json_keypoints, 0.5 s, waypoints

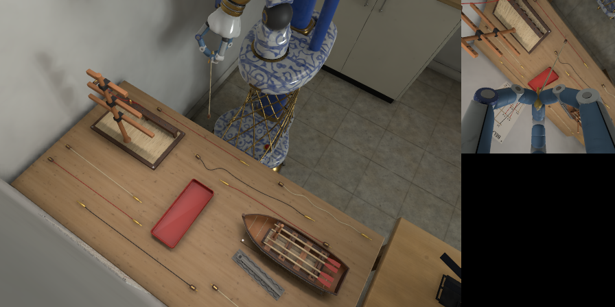R 487 -4 456, 35 -17 -92, -21 94 -25, 3, tips 0 -10 133, 8 6 133, -7 5 133. Base. Camera 1043 387 1152, -42 -22 -88, -55 83 6
{"arm": {"points": [445.0, 16.2, 566.8, 489.3, -14.6, 459.0, 484.3, 7.1, 453.2], "thumb": [0.0, -9.8, 132.8], "index": [8.2, 5.7, 133.5], "middle": [-7.3, 4.8, 133.1]}, "base": [0.0, 0.0, 0.000]}

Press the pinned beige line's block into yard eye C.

{"arm": {"points": [458.9, 28.2, 511.6, 507.2, 6.2, 402.7, 499.8, 39.2, 398.1], "thumb": [0.0, 9.2, 116.8], "index": [-16.8, -9.3, 107.5], "middle": [16.7, -10.2, 107.1]}}
